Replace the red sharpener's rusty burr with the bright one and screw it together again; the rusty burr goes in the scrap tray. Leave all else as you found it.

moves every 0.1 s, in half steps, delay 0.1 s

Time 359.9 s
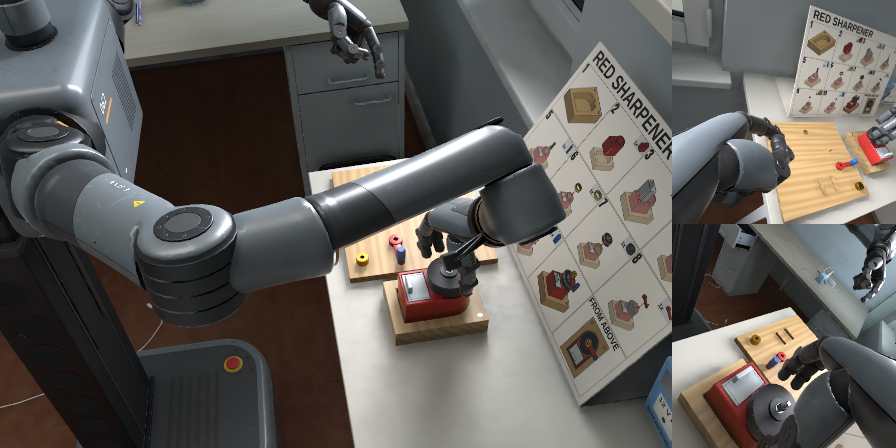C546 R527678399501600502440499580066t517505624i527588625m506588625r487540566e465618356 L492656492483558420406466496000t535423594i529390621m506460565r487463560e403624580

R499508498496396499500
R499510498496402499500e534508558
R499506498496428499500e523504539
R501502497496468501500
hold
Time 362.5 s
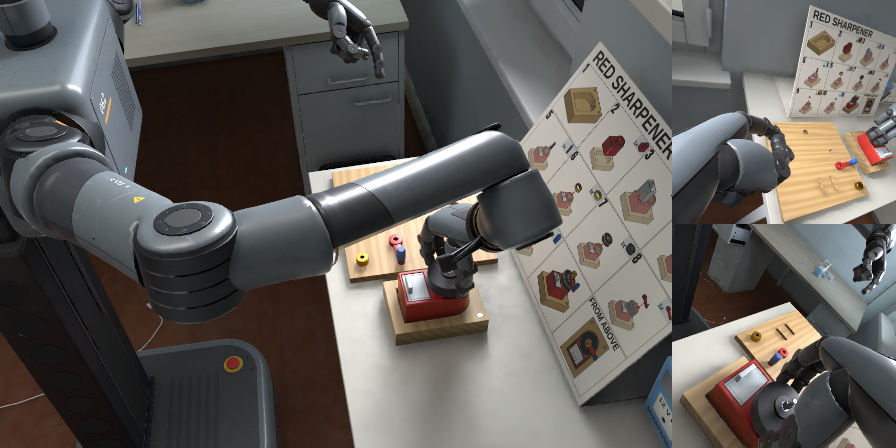C546 R527681399500600499481501598052t517511624i527579625m506580625r487541558e455614347 L491656492482558420406466496000t535423594i529390621m506460565r487463560e403625580

R500500500502604499500
R502500499502592499500
R502500499499584498500
R502500499499578498500e457478481
R500500500502570499500
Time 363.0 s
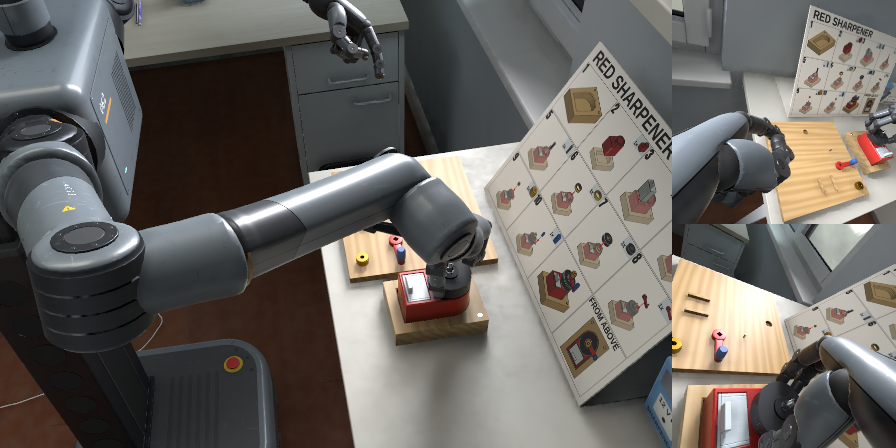C546 R527681399499600499562501578052t516511624i526579625m506580625r487542557e440607338 L491656493482558420406466496000t535423594i529390621m506460565r487463560e403625580

R500500500502568499500
R501500502502568499500
R501500502500570500500
R500500500500572500500e508502504
R500500500500582500500t503522497r500501500
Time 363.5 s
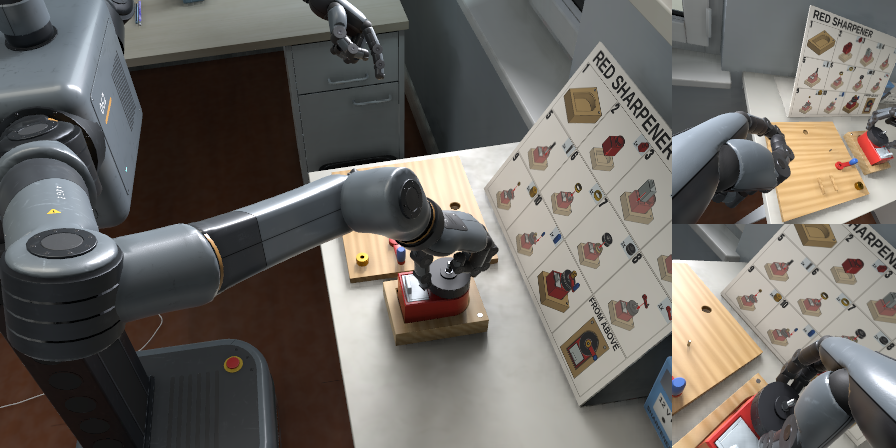C546 R527681398499600501597500524052t516511624i526579625m506580625r487542557e437607337 L492656492482558420406466496000t535423594i529390621m506460565r487463560e403625580

R500500500500598500500
R502502499497606499500e560498538
R502500499498602501500
R502500499498590501500
R500500500498576501500
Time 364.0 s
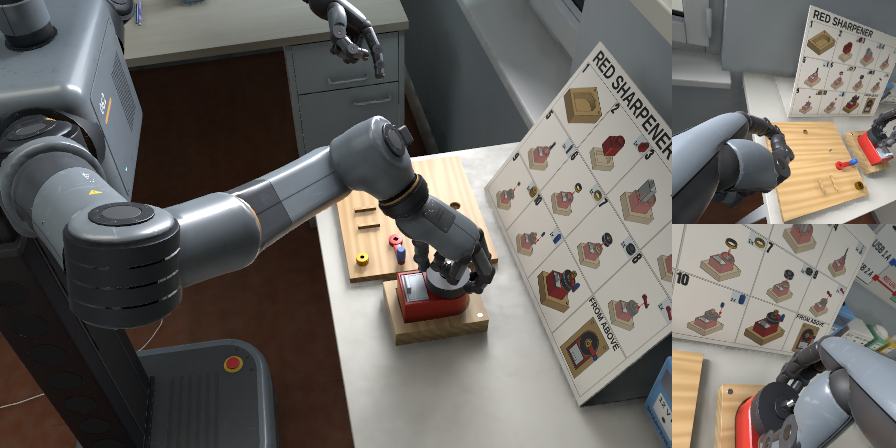C546 R528681398501600502579500439052t516511624i526579625m506580624r486543556e451607346 L492656492482558420406466496000t535423594i529390621m506460565r487463560e403625580

R499500498498564501500e546496545
R499500498499558503500
R498500501499558503500t505523497m500488498
R498500501499558503500
R498500501499544503500
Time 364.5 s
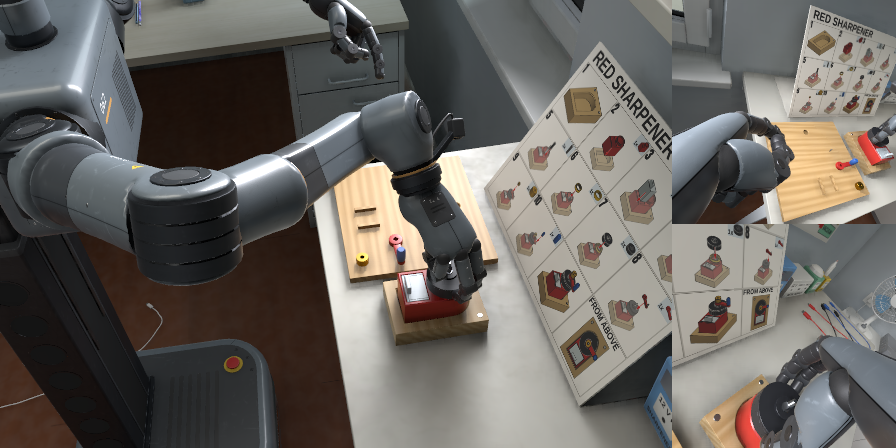C546 R528681398501600501535501406052t513511623i526579625m506581625r486543556e461607356 L492656492482558420406466496000t535423594i529390621m506460565r487463560e403625580

R498500501498522501500t509522497
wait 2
Rt510522497
Rt505511499i499495499m500493498
Rt499500500i500499500m500500501
R496500499501502502500t499499500i500501500m500501500
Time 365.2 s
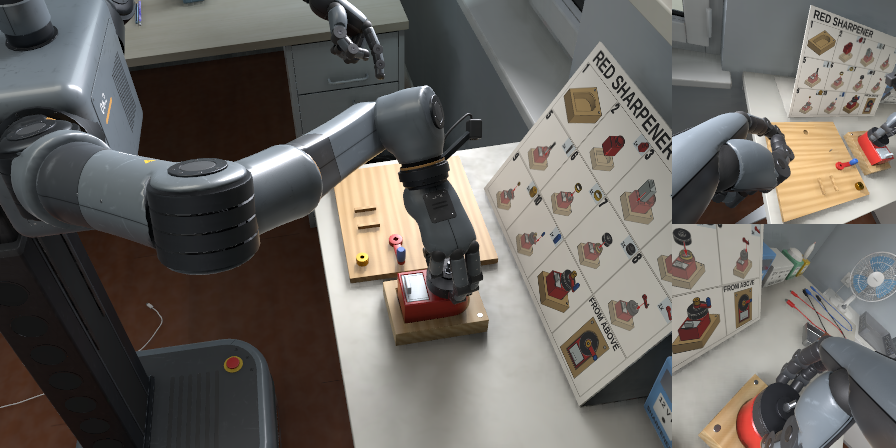C546 R528681398501600501527500404054t514511623i527580625m506582625r486543556e463608358 L492656492482558420406466496000t535423594i529390621m506460565r487463560e403625580

Rt499499500i500501500m500502500
R497490499t500499500i500502500m500502500
R499470498t500498500i500502500m500503500
R498444501500498500500t501494500i501507500m500505500r500499504e489474498
R496422506500492500500t502496500m500504499r500499505e483468495
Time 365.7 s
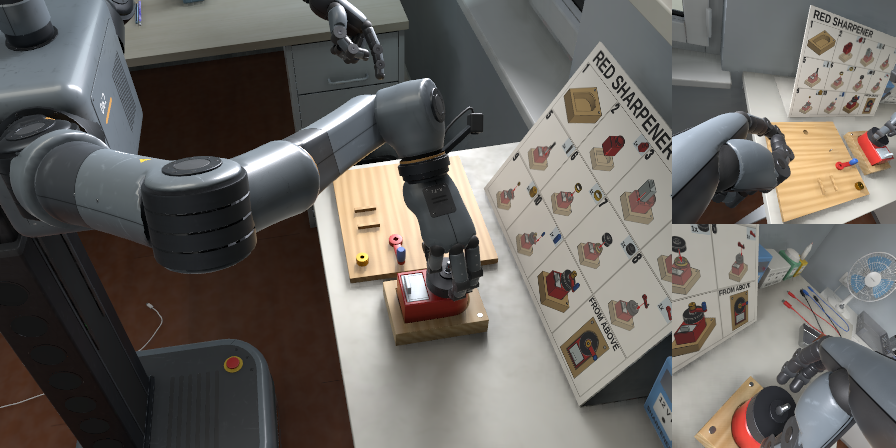C546 R527675398501600501527501404062t514507624i527584625m506586625r487542557e461605357 L492656492482558420406466496000t535423594i529390621m506460565r487463560e403625580

R486428520500466500500t502498500i500504500m500502499r500499505e475474484
R473460542500426500500t502501500r500499505e462484465
R461486557500398500500r500499505e451494454
R456496561500388500500e446502450
R456504561500388500500e446508450
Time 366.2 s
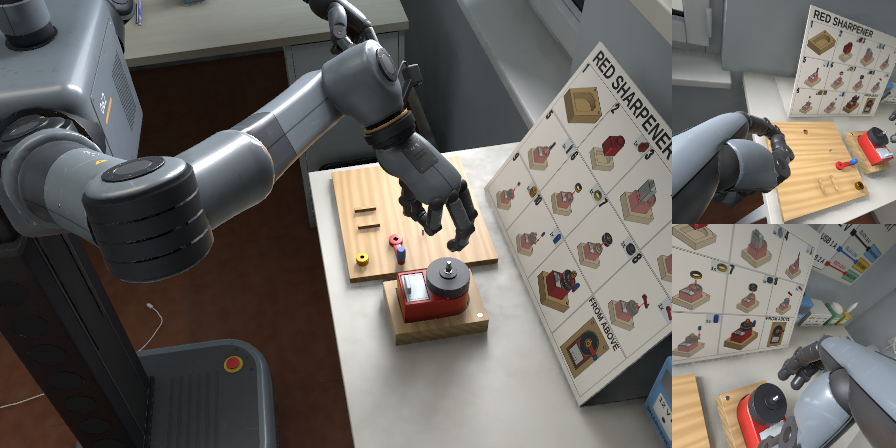C546 R520664410500600501583500444066t516506623i527588625m506588625r487541566e450601348 L491656492482558420406466496000t535423594i529390621m506460565r487463560e403625580

R458514560500388500500e450512456
R466532548502410499500
R479558529502444499500
R490576514503474501500
R498580505
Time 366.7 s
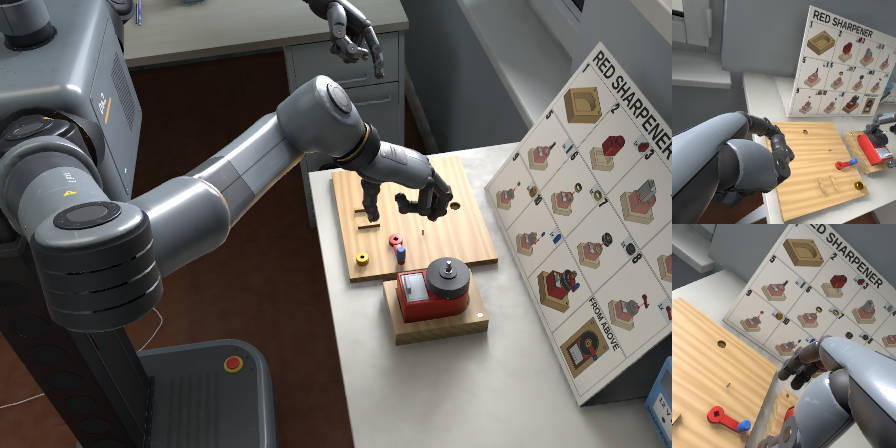C546 R513675420500600500600500508066t516506623i527588625m506588624r487541566e445606341 L491656492482558420406466496000t535423594i529390621m506460565r487463560e403625580

R500562500
hold
R498506501
hold
hold
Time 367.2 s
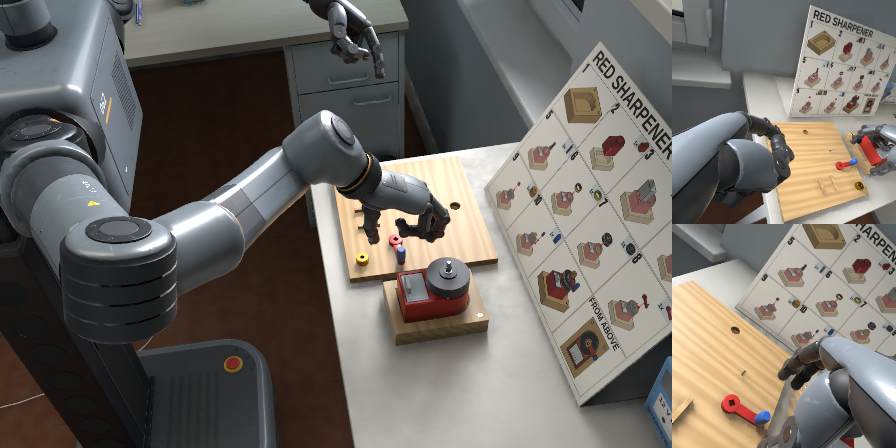C546 R513683420500600500600500508066t516506623i527588625m506588624r487541566e447609342 L491656492483558420406466496000t535423594i529390621m506460565r487463560e403625580

R497516499500498500500t500506500i500496500m500494500
R496530499500496500500t500511500i499490500m500489500
R496532499t500512500i499489500m500488500e508508504
R496526501t500511500i499489500m500488500e508504504
R498522501t500510500i499492500m500495500
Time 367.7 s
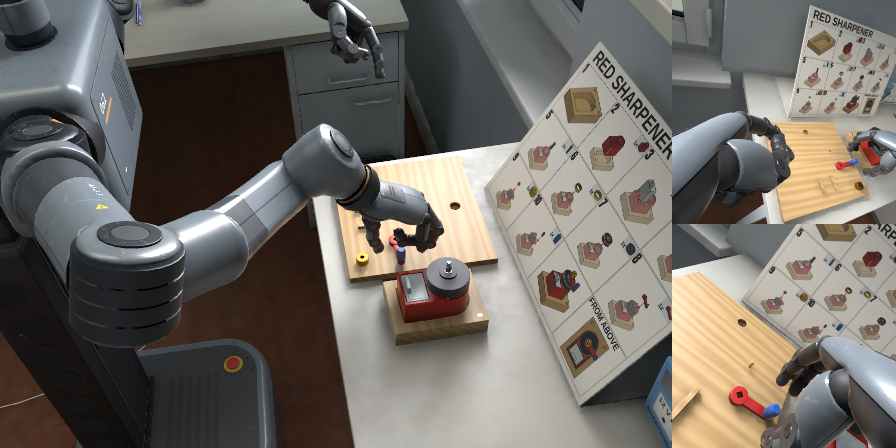C546 R512690420500600500599500510041t516518624i526576625m506575625r487541566e448611342 L492656492482558420406466496000t535423594i529390621m506460565r487463560e403624580

R500518500t500503500i499494500m500495500
R500510500t500502500i500495500m500496500
R500504500m500499500
Rt501508499i500494499m500496499r500500499
Rt501501500i500499500m500499500r500500501
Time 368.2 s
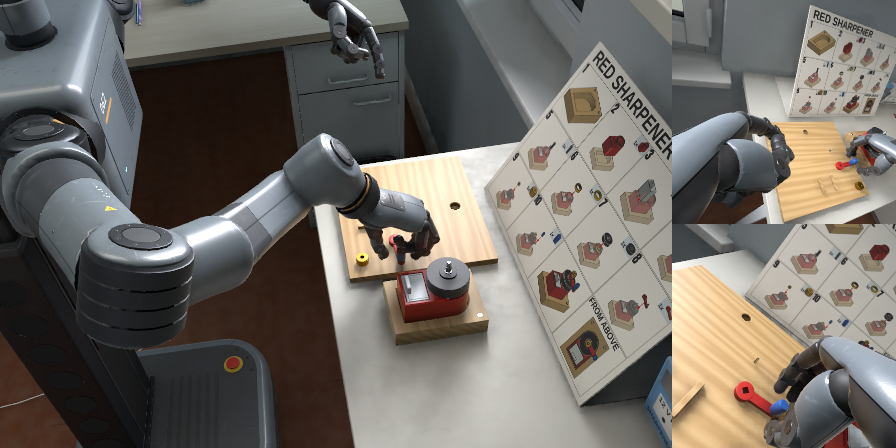C546 R512692420500600500599500510027t517525623i525567625m506569624r487541566e449612342 L492656492482558420406466496000t535423594i529390621m506460565r487463560e403625580

Rt500501500i500497500m500498500
Rt500503500i500495500m500496500
hold
Rt500504500i499494500m500495500
Rt500504500i500495500m500496500
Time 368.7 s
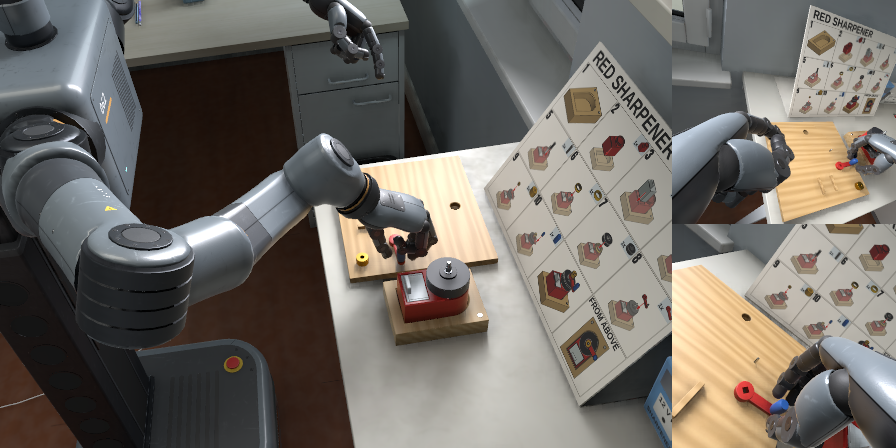C546 R512692420500600500599500510017t517529623i525561625m506564624r487541567e449612342 L492656492482558420406466496000t535423594i529390621m506460565r487463560e403625580

Ri499495500m500496500
Rt500504500i499494500m500495500
Rt500504500i499494500m500496500
Rt500504500m500495500
Rt500502500i500497499m500499500
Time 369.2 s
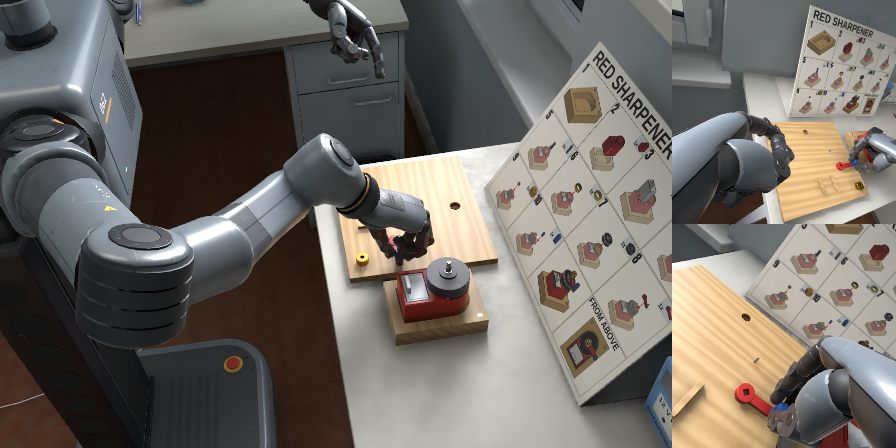C546 R512692420500600500599500510007t517533624i524554626m506558625r487541567e449612342 L492656492482558420406466496000t535423594i529390621m506460565r487463560e403625580

Rt501507498i500496498m500498499r500500498
Rt501512496i500494497m500496497r500500497
R500496500t501513495i499493497m500495497r500500497
R500474500t501513496i499493498m500493497r500500497
R500450500r500500497
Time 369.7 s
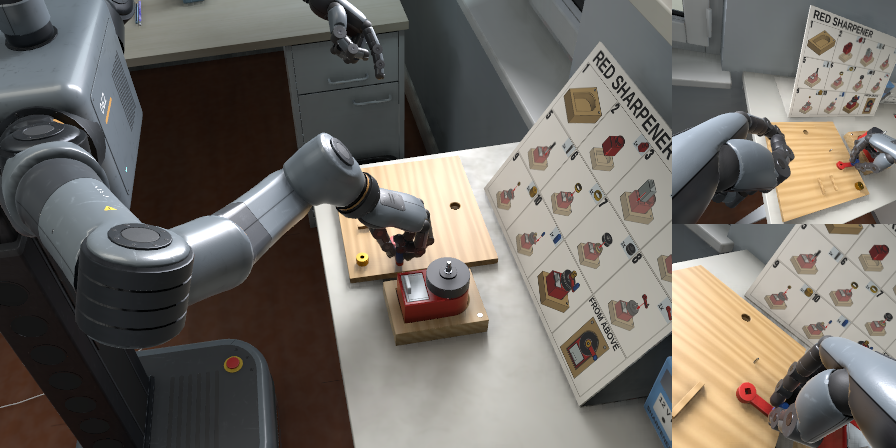C546 R512690420500600500599500510003t517535623i524552624m506558624r487541564e448612342 L492656492482558420406466496000t535423594i529390621m506460565r487463560e403625580

R498426501r500500497
R500410500499498498500r500500497
R504404494500496500500
R511408483500494500500r500501497
R530428453500482500500
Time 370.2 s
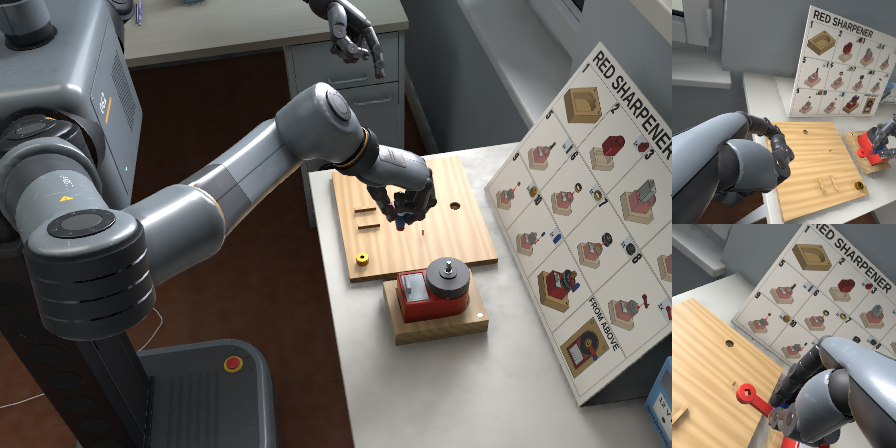C546 R513667419501600501599499513003t517535623i524551625m506558624r487541559e440604339 L491656493482558420406466496000t535423594i529390621m506460565r487463560e403625580

R551456422498470501500
R565480402500462500500r500501498
R568496399500460500500
R563508409500464500500
R549514429499470498500e506496504
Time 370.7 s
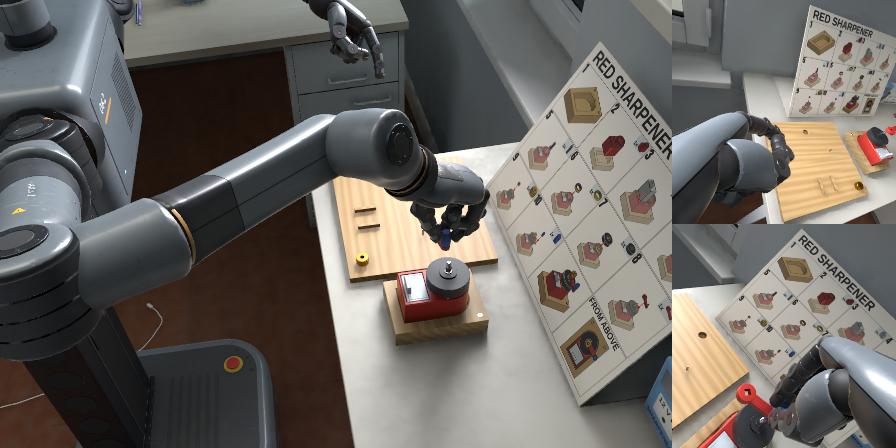C546 R528662395500600501590500544003t517535623i524551625m506558625r486542556e432605335 L492656492483558420406466496000t535423594i529390621m506460565r487463560e403624580

R527524458499482498500
R508528487
R499522498
hold
hold
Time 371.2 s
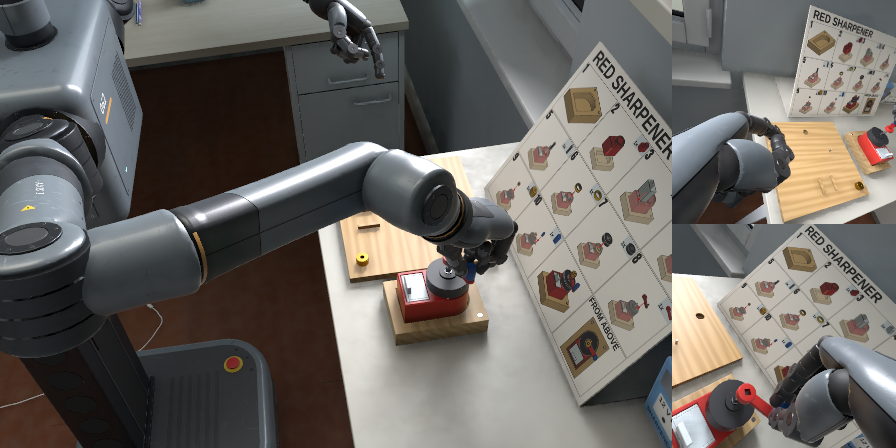C546 R532667390500600501586499551003t517535623i524551625m506558625r486542556e433605336 L492656492482558420406466496000t535423594i529390621m506460565r487463560e403625580

hold
R499504503501494497500
R497508503502490495500
R499510503502492495500
R500510500
R500514500
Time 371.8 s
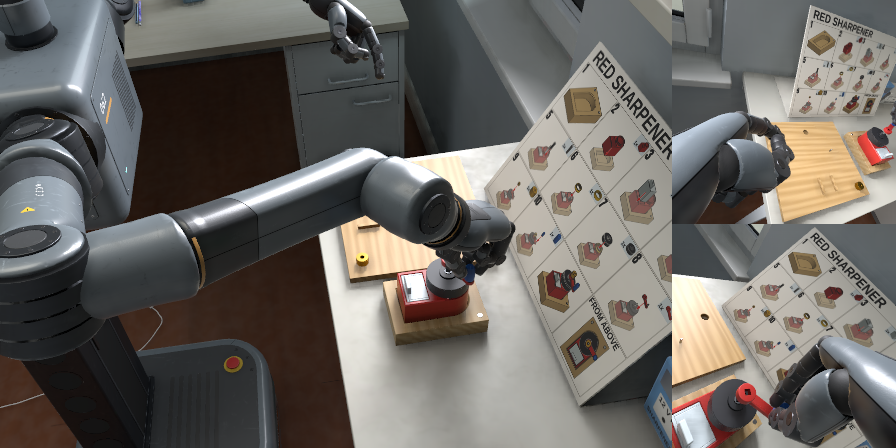C546 R531669390503600502583496555003t517535623i524551625m506558625r486542556e433605335 L491656492482558420406466496000t535423594i529390621m506460565r487463560e403625580

R498514501501502502500
R496510499501512502500
R492504496500524500500
R490500495499530498500
R490500497500528500500
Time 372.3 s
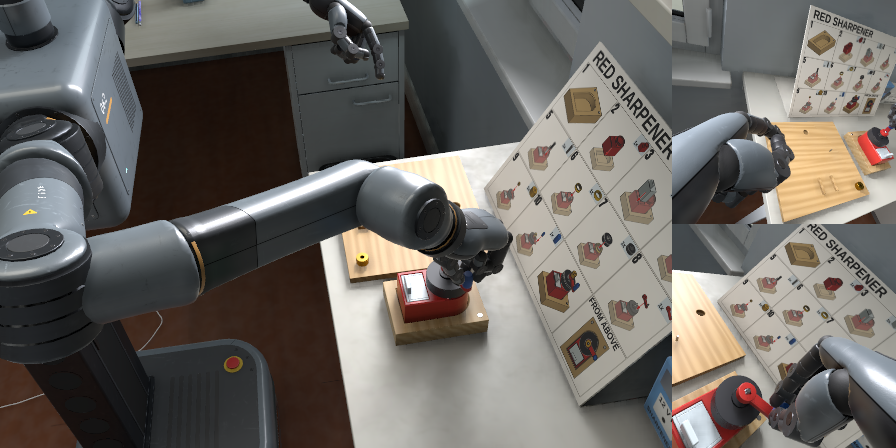C546 R530671390503600502589497545003t517535623i524551625m506558625r486542556e431606335 L492656492482558420406466496000t535423594i529390621m506460565r487463560e403625580

R497502499500508500500
R504504501500486500500i500495498m500492496
R510502503500476500500
R510502503500476500500
R503504501500492500500
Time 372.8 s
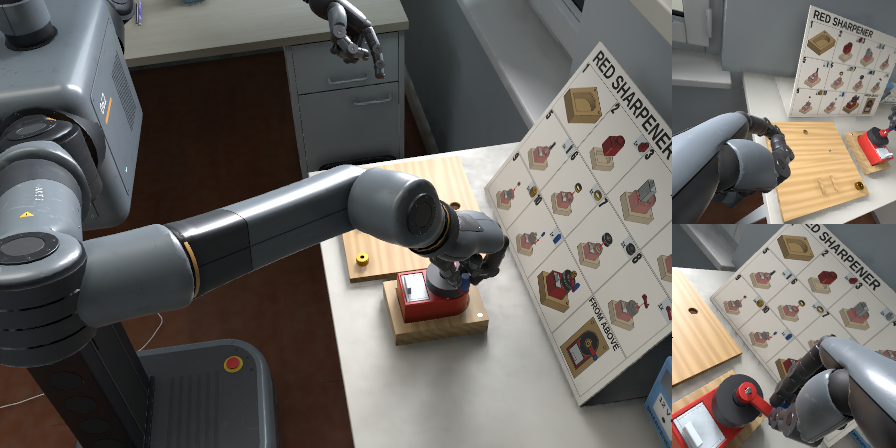C546 R531672390503600502588497548003t517535623i524551625m506558624r486542556e432606335 L492656492482558420406466496000t535423594i529390621m506460565r487463560e403625580

R496506499500510500500
R495506498500512500500
R497502499
hold
hold
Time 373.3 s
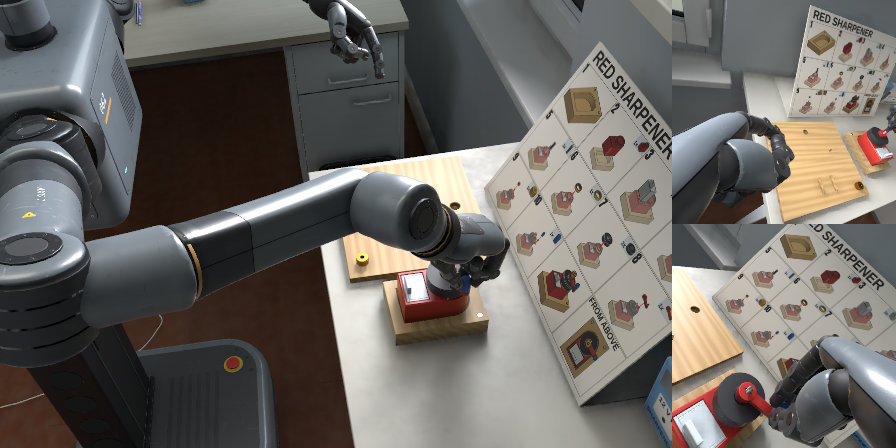C546 R530673389503600502589497545003t517535623i524551624m506558624r486542556e432606335 L491656492482558420406466496000t535423594i529390621m506460565r487463560e403625580

Rt501506498i500498499m500496498
Rt501500500i500501500m500499500
R500500500500498500500t500499500m500501500
Rt500499500i500501500m500502500
Rt500498500i500502500m500502500
R500498500t500498500i500503500m500503500
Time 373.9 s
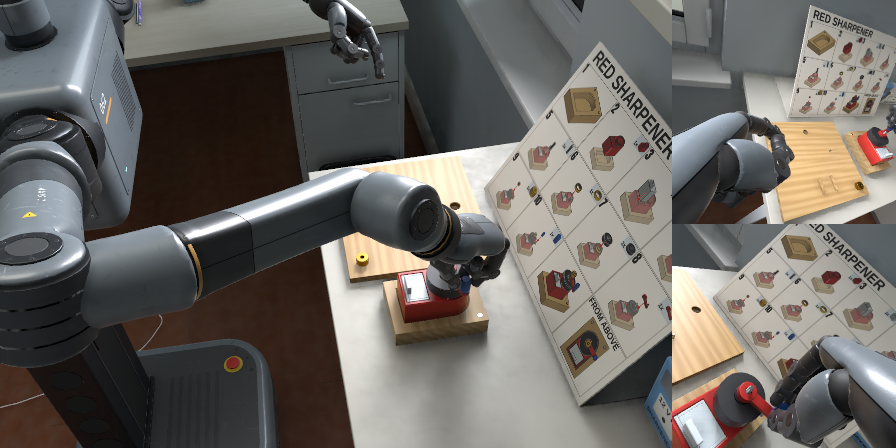C546 R530673389503600502589497546007t517533623i524553625m506560625r486542556e432606335 L492656492482558420406466496000t535423594i529390621m506460565r487463560e403625580

R500486500t500492500i501513500m500508500r500499504
R498474501t500492500i501515500m500508500r500499505
R490466508500490500500t500495500r500499505
R481466518498474501500t500498500r500499506
R472464527497460503500r500499505
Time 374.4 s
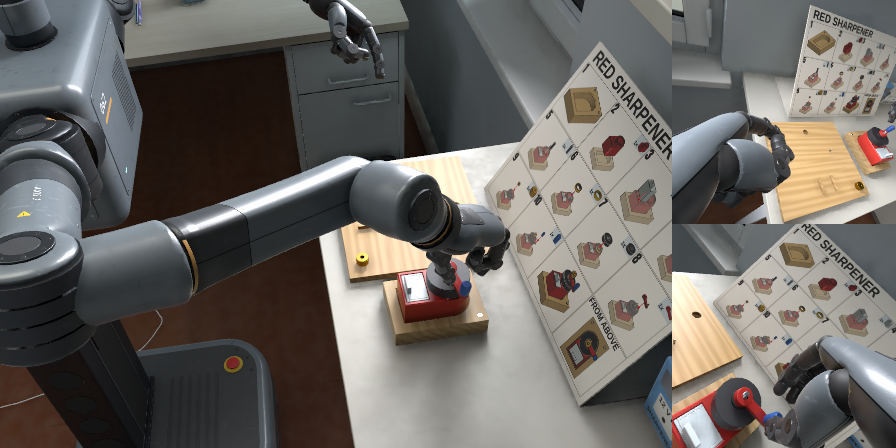C546 R529667391503600502586497551027t517525623i525568624m506568625r487541562e430605335 L492656492482558420406466496000t535423594i529390621m506460565r487463560e403625580

R467468531496454506500r500499504
R477480523497468503500r500500502
hold
R498498501501498502500
hold
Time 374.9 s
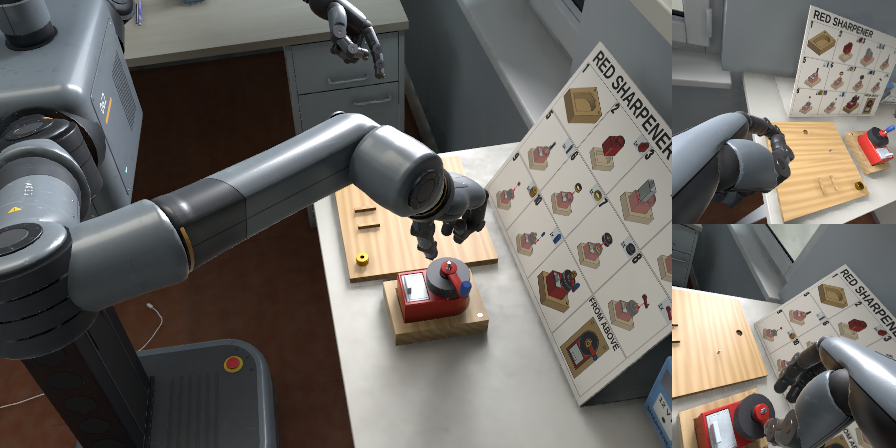C546 R524662396500600500570500571028t517524623i526569625m506569625r487540567e431604335 L492656493482558420406466496000t535423594i529390621m506460565r487463560e403625580

hold
hold
Rt500496501i501506502m500497498
Rt500485502i502517503m500484486
Rt500473501i503527501m500475468
Rt500469497i503528497m500482463
